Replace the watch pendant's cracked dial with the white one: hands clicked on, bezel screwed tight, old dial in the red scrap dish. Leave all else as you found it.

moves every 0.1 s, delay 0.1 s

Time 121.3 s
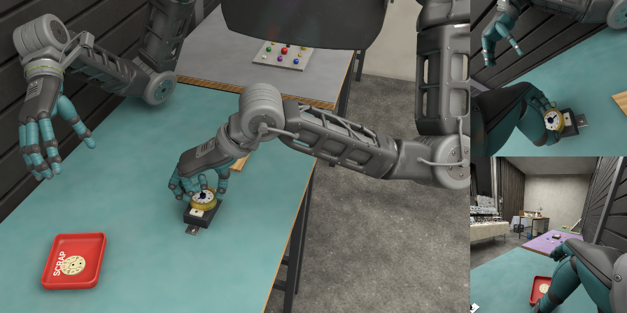C539 R432621402540584464478471407096t515488623i521606624m504606625r487607622e448645505 L485651410500600499597499475043t516483624i522424625m506425625r489456555e592631410

L500502501501558500500
L500502501501557499500
L500502501501557499500
L500502502501558500500e458465479
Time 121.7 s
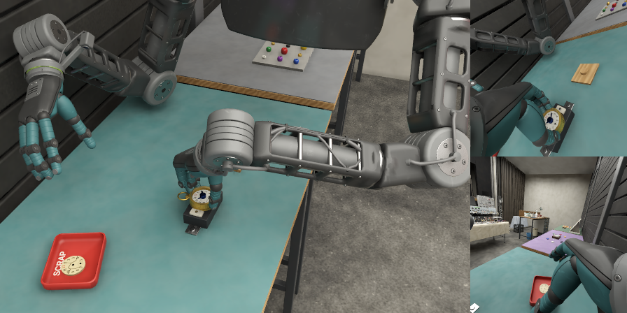C539 R432621402540584464478471407096t515488623i521606624m504606625r487607622e448645505 L485651410500600499545499411043t516482624i523424625m506424625r489456555e578622401

L500502502501558500500t501467490e458452475
L500502501500557500500e456445479
L500501501500557500500e454446489
L501501500500557499500t501467491i499517497m501513497e455454499
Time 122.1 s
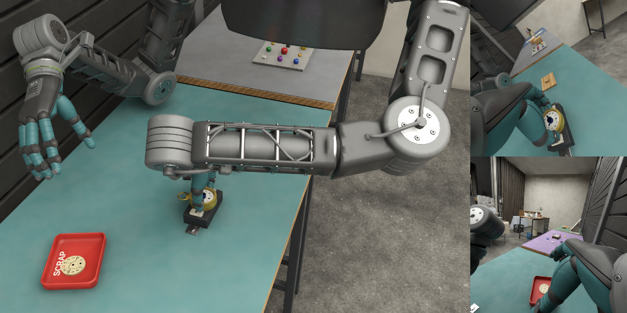C539 R432621402540584464478471407096t515488623i521606624m504606625r487607622e448645505 L485651410499600500462499407043t516483624i523424625m506425625r489456555e560600392

L501501500500557499500
L500501500500557500500e466481512
L501501500500556500500t502469491i497516496
L501501500500551499500t501471492m500513496
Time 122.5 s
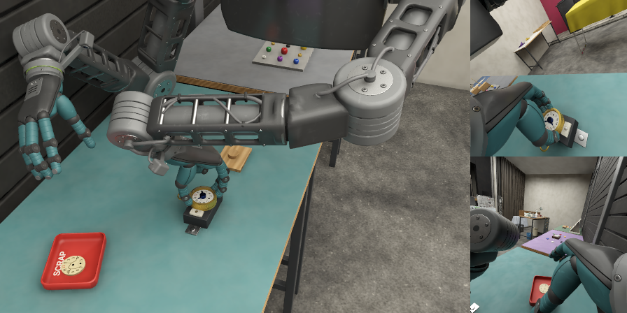C539 R432621402540584465479471407096t515488623i521606624m504606625r487607622e448645505 L485651410499600501403499476043t514483624i523425625m507424625r489456555e546590396

L500501500499542499500t501478495i498511498m500509498
L500501500499524500500t500492499i500504500m500503500
L501501500500508500500t500501500i501499500m500499500
Lt500503500i501497500m500497500
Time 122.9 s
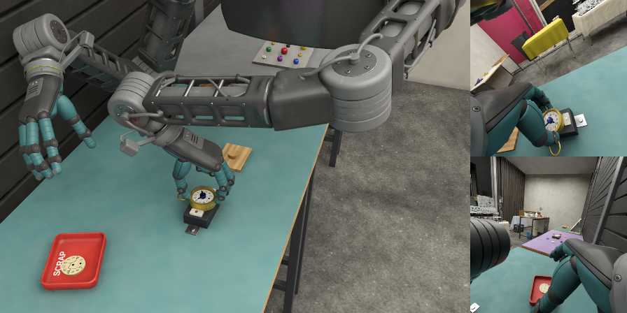C539 R432621402540584465479471407096t515488623i521606624m504606625r487607622e448645505 L485652410500600500400500506046t514484624i524424625m507423626r489456555e544587397

Lt500504500i500495500m500495500
Lt501505500i500494500m500494500r500502504
Lt501503500i499497500m500498500r500501505
Lt500501500r501501505
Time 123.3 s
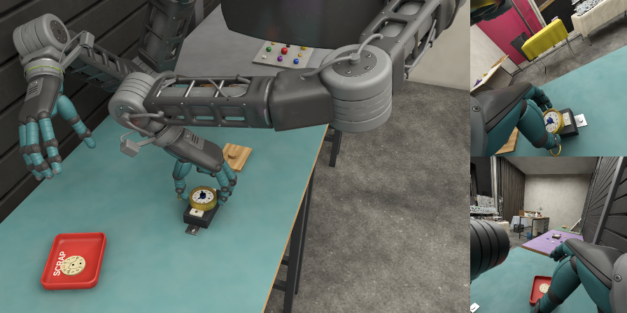C539 R432621402540584465478471407096t515488623i521606624m504606625r487607622e448645505 L485652410500600500400500506056t515489624i524418625m507418626r489458559e544587397

L499499500500497500500t500502500i500497500m499497500r501501505e499497500
L500497500500483500500r500501505e501500499
L500496500500468500500i500498500r500501504
L500497500500455500500
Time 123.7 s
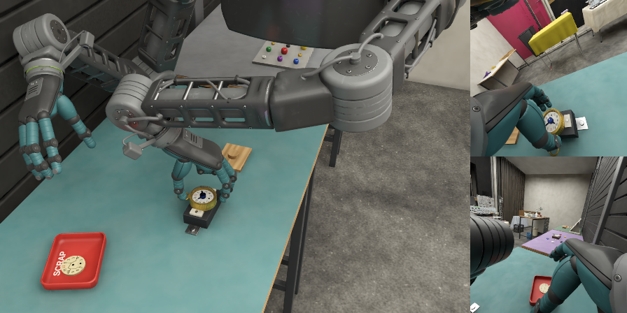C539 R432621402540584465478471407096t515488623i521606624m504606625r487607622e448645505 L485651410500600500402500481061t515491624i524415625m506415626r490459565e545588396

L500499501500447500500e519515492
L501501500500444500500e527505485
L501501499500444500500e534502482
L500500499500444500500
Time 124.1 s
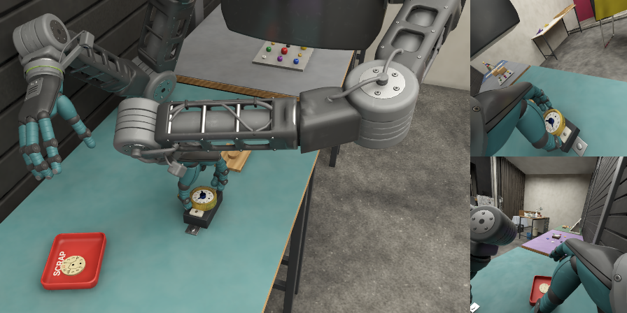C539 R432621402540584464479471407096t515488623i521606624m504606625r487607622e448645505 L485650410500600500456500410061t515491624i524415625m506415626r490459566e555591391

L500500501500443500500
L501500501500443500500
L501500500500444501500
L500500499500445501500
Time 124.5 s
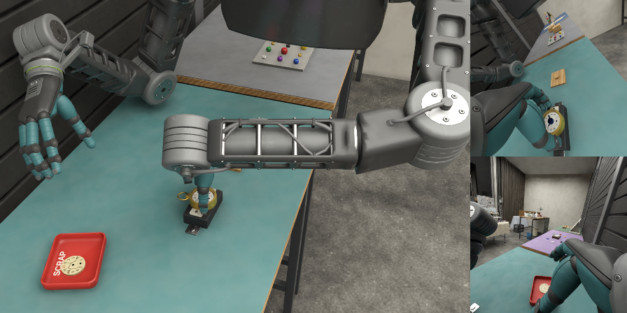C539 R432621402540584465478471407096t515488623i521606624m504606625r487607622e448645505 L485650410501600500539499408061t515491624i524415625m506415626r490459566e577597386

L500500500500446501500
L500500501500450501500
L500500501500454501500e530506502
L500500502500455500500e523528514
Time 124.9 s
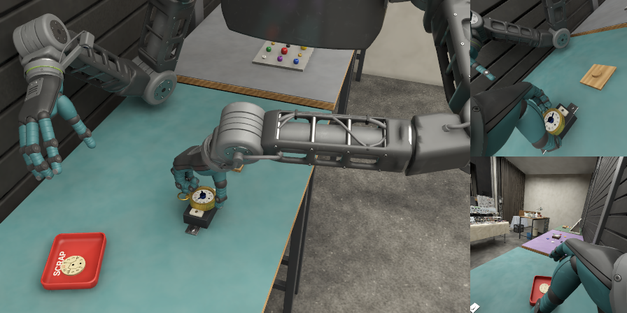C539 R432621402541584465478471407096t515488623i521606624m504606625r487607622e448645505 L485650410500600499591500458061t515491624i524415625m506415626r490459566e593599385

L499500502500454500500e515548526
L499500501500452500500e507544526
L500500500499450500500
L500500499499447500500t500497500i500503500m500503500
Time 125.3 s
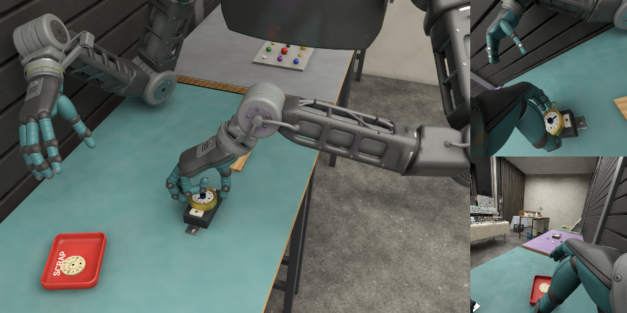C539 R432621403540584465478471407096t515488623i521606624m504606625r487607622e448645505 L485651410501600500598499520061t515491624i524415625m506415626r490459566e597616395

L499501499499445500500t500492500i500504500m500504499
L499502500499445500500t500498500i500502500m500503500
L500503501499450499500
L501503501499457499500t500501500i500505500m500504500e464514521
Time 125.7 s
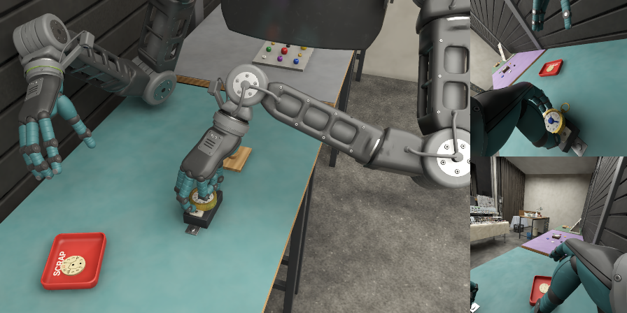C539 R432621403540584465478471407096t515488623i521606624m504606625r487607622e448645505 L485651410499600500554500584054t515487624i524418625m506418625r490459566e584628406

L501502500499474499500m500505500
L500501500500491499500t500501500i500505500m500505500
Li500505500m500505500
Li500505500m500505500
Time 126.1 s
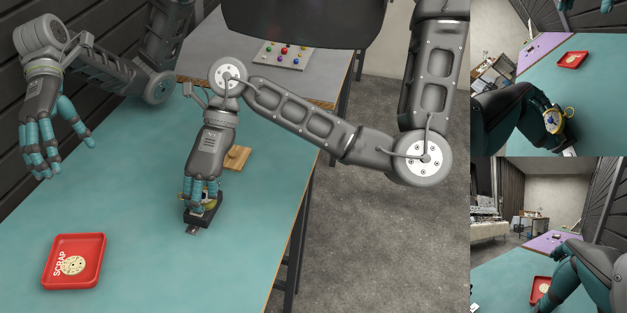C539 R432621402540584465478471407096t515488623i521606624m504606625r487607622e448645505 L485652410500600500533500594049t515488624i524424626m506424625r490459566e578629409

L500500501t501488499i499505499m500505499
Lt502469494i499513497m500512496r500500497
Lt505453483i498523493m499521491
L500500501500502500500t506449478i497528491m499525489r500500497
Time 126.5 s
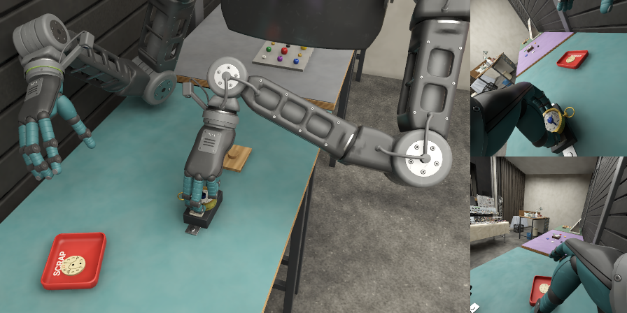C539 R432621402540584465478471407096t515488623i521606624m504606625r487607622e448645505 L485652410500600500534500594042t515483624i524425625m505426625r490459563e578629409

L500500500500515500500t506449478i497530490m499527488r500500497
L500500500500531500500t505452481i497529491m500526490
L500500500500544500500t504457484i498525493m501522492r500500497
L500500501501552500500t503464489i497521495m501518494r500499497e536476475
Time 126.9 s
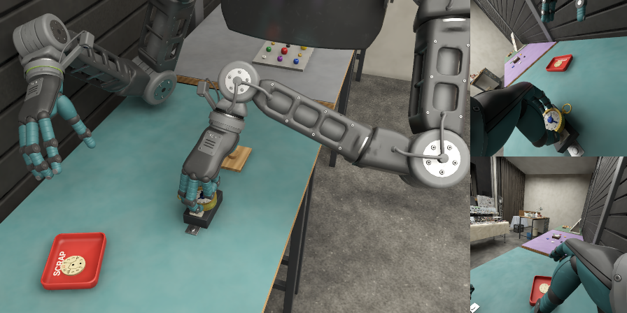C539 R432621402540584464478471407096t515488623i521606624m504606625r487607622e448645505 L485652410500600500568500573042t515483624i524425625m505427625r490459560e587625403

L500500501501555500500t502471493i498516497m501514496
L500500501501554500500t502480496i498512498m501511497r500499497
L501500501501552500500t501489498i499508499m501507498
L501500501501549501500t501490499m500506499r500499498
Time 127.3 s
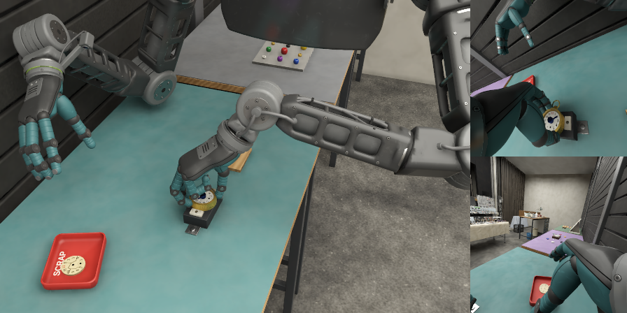C539 R432621402540584464478471407096t515488623i521606624m504606625r487607622e448645505 L484651409500600499600500492044t518484624i521423626m506426626r490458556e597613393

L501501503501548500500t497486498i501512498m500509498
L502502504501548499500t497476495i501517497m500513496r500499501
L502502502501548499500t502464489i499523494m499520492
L502501501501551499500t505463489
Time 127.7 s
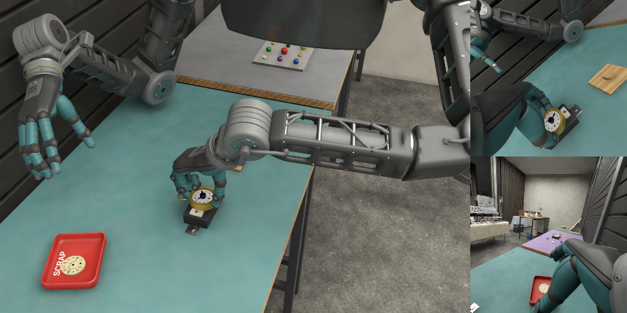C539 R432621402540584464478471407096t515488623i521606624m504606625r487607622e448645505 L484651410499600499577500436043t512483624i524425626m506426625r490457556e591606389

L502501501500555499500t506465490i498521495m499519493r500500499
L502501501500558499500t506467491i498520495m500518494
L503501500500558499500t506469492i498519496m500516495
L503501500500557499500t505472493i498516496m500515495
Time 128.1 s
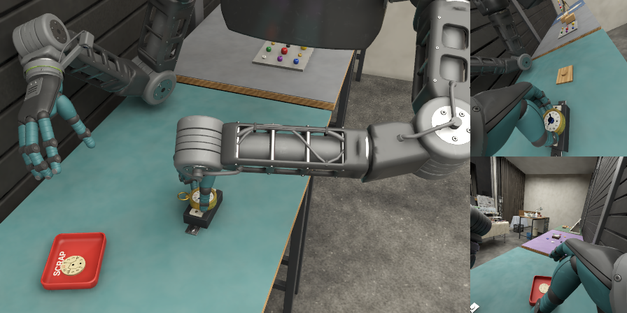C539 R432621402540584465478471407096t515488623i521606624m504606625r487607622e448645505 L484651411499600500503500400042t513483624i524425626m506427625r490457556e570602390

L502501500500556499500t505475494i499515497m500513496e451480509
L502500499500557499500t505477495m500512496e453472509
L502500498499557499500i499514497
L502500498499556500500t505476495e469480511
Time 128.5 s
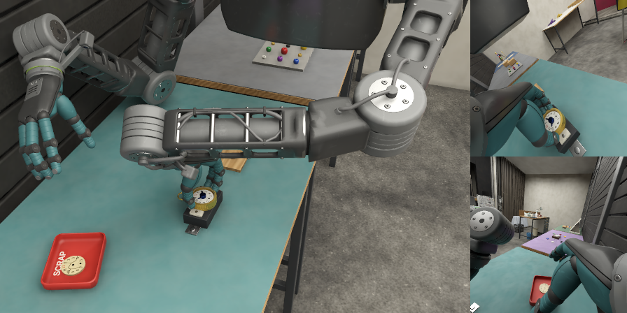C539 R432621403540584465479471407096t515488623i521606624m504606625r487607622e448645505 L485652411499600501420500440043t514484624i524425625m506427625r490457556e551593394

L501500497499555500500t504474494i499515496m500513496
L501500497499549500500t504472494i499517497m500514496
L500500497499540500500t505470493i498517496
L499500497500524500500t505469492i498518496m499515495
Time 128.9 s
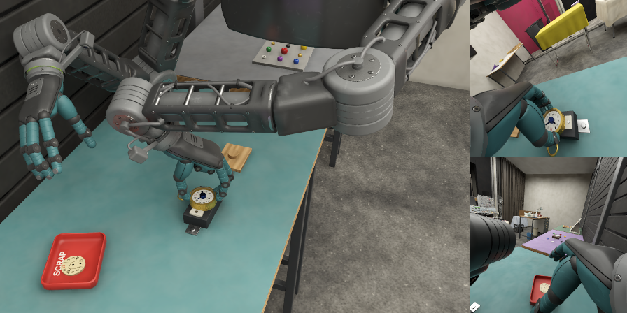C539 R432622403540584465478471407096t515488623i521606624m504606625r487607622e448645505 L485652411500600500400500498043t514484624i524426626m506427625r490457556e544587397

L499500497t505470493i498517496
L499500497499501500500m500514495
hold
Lt503471493
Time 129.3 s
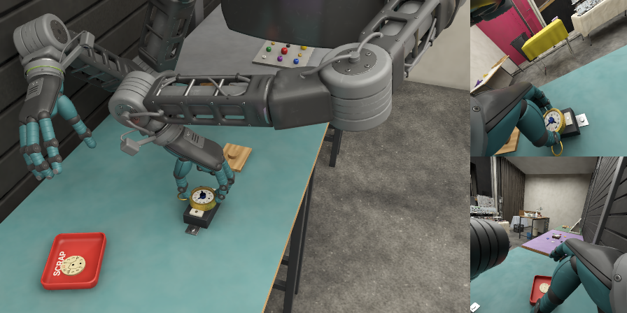C539 R432622403540584465478471407096t515488623i521606624m504606625r487607622e448645505 L485651411500600500400500506043t515484624i523425626m506427625r490457556e543586397

hold
Lt502473494i500516497m500512496
Lt501487498i500508499m500506498
Lt500501500i499500500m500499500
Lt501502500i499498500m500498500
Lt501504500i500496500m500496500
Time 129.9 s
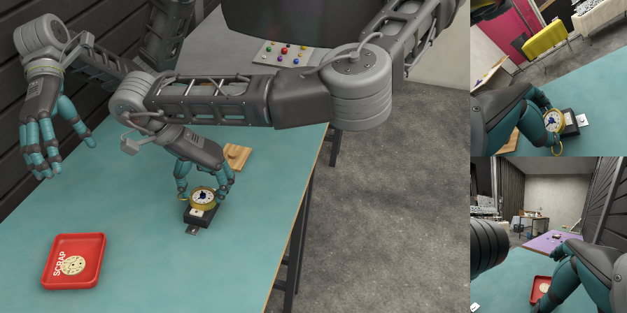C539 R432622403540584465478471407096t515488623i521606624m504606625r487607622e448645505 L485651411501600500400501506046t514486624i522424626m506426625r490457556e543586397

Lt501505500i501494500m500493500r500501503
Lt501503500m501493500r500501505
Lt500499500i501498500m501496500r500501505
Lt500499500i500499500r500501505
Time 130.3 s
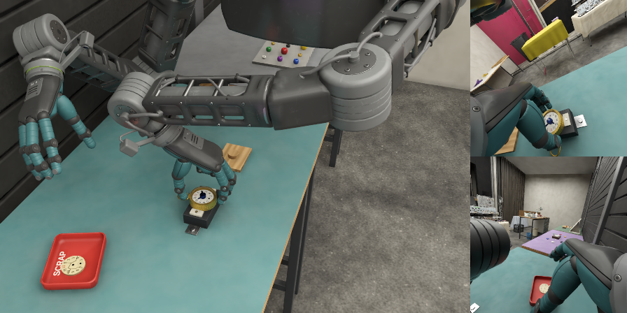C539 R432621402540584465478471407096t515488623i521606624m504606625r487607622e448645505 L485651410500600500400500506057t515490624i523418626m506418626r490458559e543586397

L500499501500490501500t500502500i500497500m500497500r500501505
L500496501500474501500r500501504e503505498
L500496500500459500500t500502500m500498500e509508496
L500499500500449500500e516513493
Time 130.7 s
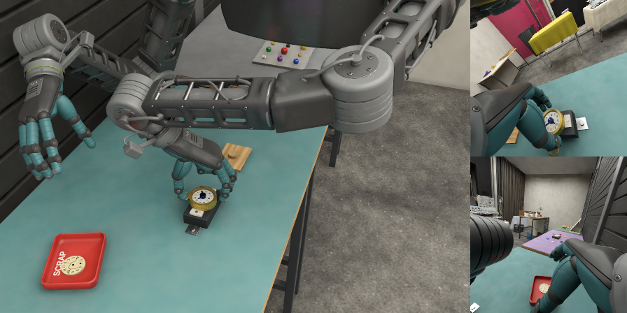C539 R432621402540584465478471407096t515488623i521606624m504606625r487607622e448645505 L485650411500600500404499471061t515491624i523416626m506415626r490459565e545588396

L501501500500445500500e524512489
L501500500500444500500r500500501e531505484
L500500500500443500500e538505482
L500500500500443500500
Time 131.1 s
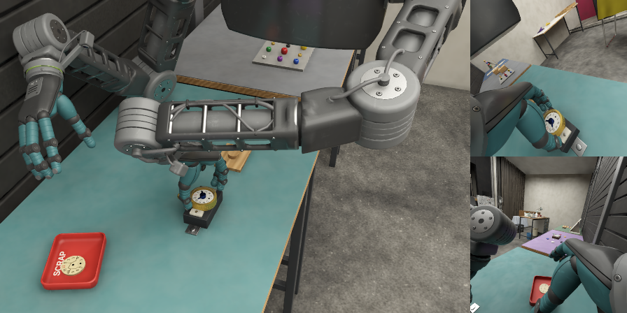C539 R432621402540584465478471407096t515488623i521606624m504606625r487607622e448645505 L485650411500600499449499414061t515491624i523416626m507415626r490459566e558592390

L500500500500444501500
L500500500500444501500
L501501500500444501500
L501500500500445501500
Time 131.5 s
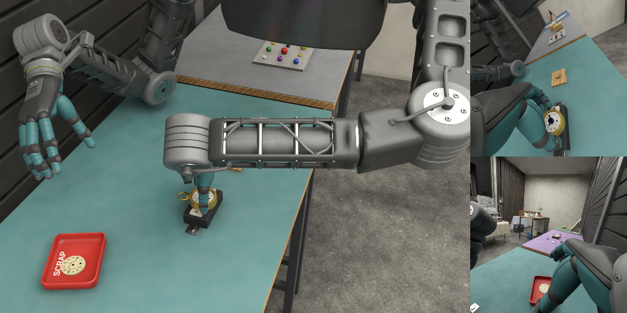C539 R432621402540584465478471407096t515488623i521606624m504606625r487607622e448645505 L485650410501600499531499405061t515492624i523416626m507415626r490459566e580597385

L500500500500448501500
L500500500500453501500
L500500502500455501500e526520509
L499500502500455501500e519545523
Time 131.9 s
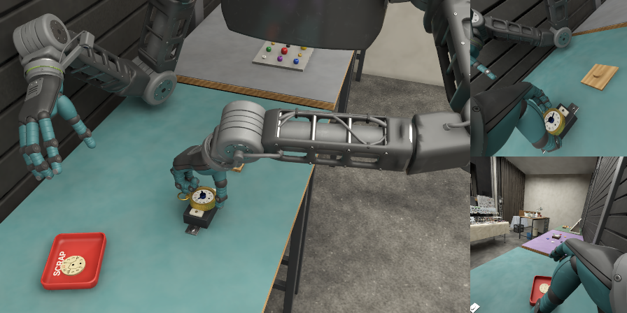C539 R432621402540584464478471407096t515488623i521606624m504606625r487607622e448645505 L485650410500600499588499452061t515492624i523416626m507415626r490459566e595601386

L500500501500453500500e510548528
L500500500500450500500
L500500499500448500500
L500501499499446500500t500496500i500501500m500502500
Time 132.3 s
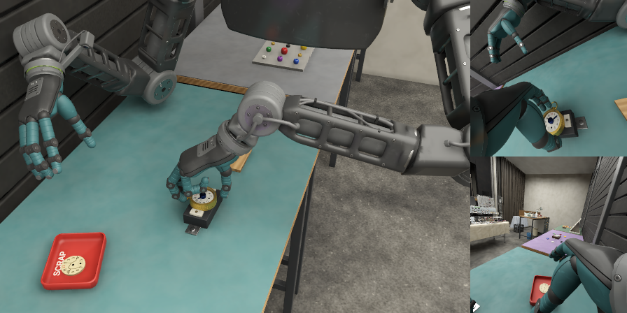C539 R432621403540584465478471407096t515488623i521606624m504606625r487607622e448645505 L485650410500600500597500523061t515492624i523416626m507415626r490459566e596618396

L499502500499444499500t501483499i500507500m500508499r500500498
L499502501499447499500t500494500i500502500m500503500r500500499
L500503500499454499500t501482497i500509499m500510498r500500498e462517522
L500503500499467499500t503471493i499514498m499514497r500500497
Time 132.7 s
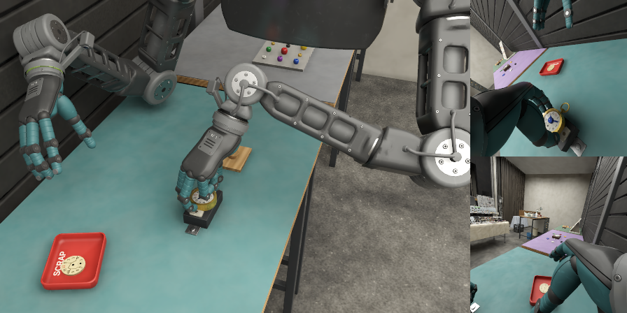C539 R432622403540584465478471407096t515488623i521606624m504606625r487607622e448645505 L485651410500600501546500589047t514483624i523421626m507422625r490459565e582628406

L500501499499484499500t505455483i498522495m499521493
Lt507451479i498524494m499523492r500500497
Lt508448476i497528492m500527490r500500497
L499501498500509499500t508448475
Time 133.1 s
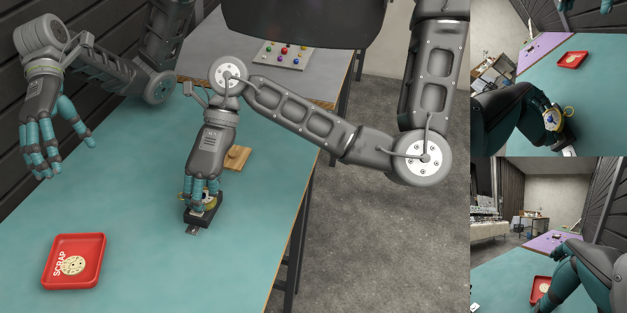C539 R432622403540584465478471407096t515488623i521606624m504606625r487607622e448645505 L485652410499600500533500594042t513481624i524423625m506424624r490459561e578629409

L499501498500525499500i497528492r500499497
L499501499500540499500e532484478
L499501499500551500500
L499501500500556500500t509449476i497526492m498525490r500499498
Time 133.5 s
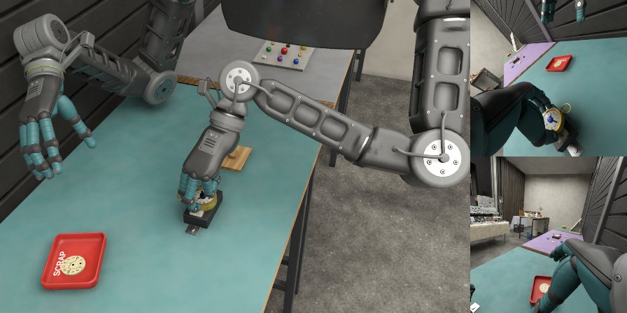C539 R432621403541584465478471407096t515488623i521606624m504606625r487607622e448645505 L485652410500600500569500572042t513481624i524424625m507424625r490458558e590623401

L499501500500556500500t508450477i497525493m498524491
L499501500501553500500t508452479i496524493m499524492
L499501501501551500500t507453480m500523492r500499499
L499501502501549500500
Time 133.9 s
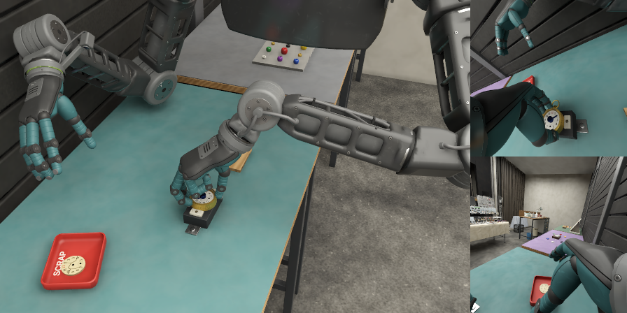C539 R432621402540584464478471407096t515488623i521606624m504606625r487607622e448645505 L485651409501600499600499501042t517481624i522423625m505425625r490457556e597612392

L500502503501548500500t501451478i500526493
L500501502501548500500
L500501502501550500500
L500501502500554500500
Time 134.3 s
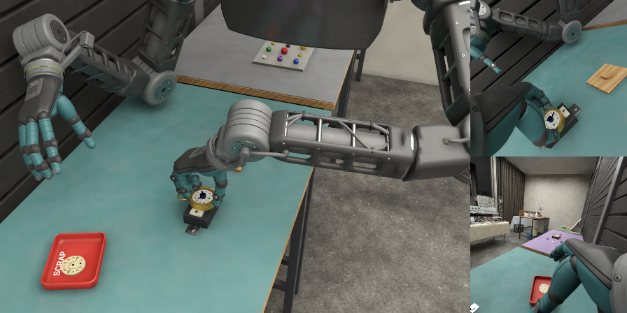C539 R432621402540584464478471407096t515488623i521606624m504606625r487607622e448645505 L485651410500600500575499434042t515481624i524423625m505425625r490457556e588606388

L501501502500556500500t505452479
L501501502501557500500
L501501502501557499500
L501501502500557499500t506453480i497524494
